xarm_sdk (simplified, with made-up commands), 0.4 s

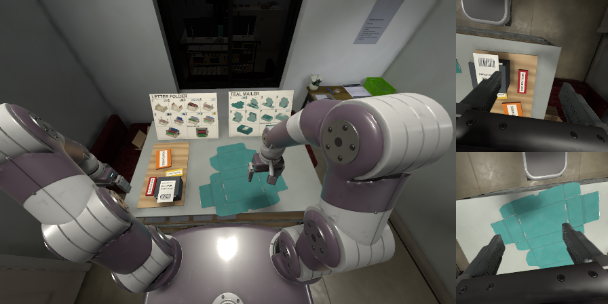R 323 -147 300, 0 0 -100, -7 100 0, 94. L 310 437 258, 0 0 -100, 6 100 0, 94. Base. Camera 15 0 864, 61 -2 -80, -4 -100 0
right.set_servo_cartesian([322.6, -147.4, 299.8, -179.9, -0.2, -176.0])
right.set_gripper_position(850)
left.set_servo_cartesian([309.8, 436.5, 258.3, -179.9, -0.2, 176.6])
left.set_gripper_position(850)
base.move(0.0, 0.0, 0.0)

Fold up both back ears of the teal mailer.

right.set_servo_cartesian([331.7, -192.1, 249.4, -179.9, 0.0, -159.7])
left.set_servo_cartesian([346.1, 361.7, 224.3, -180.0, 0.1, 161.6])
base.move(-0.1, 0.0, 0.0)
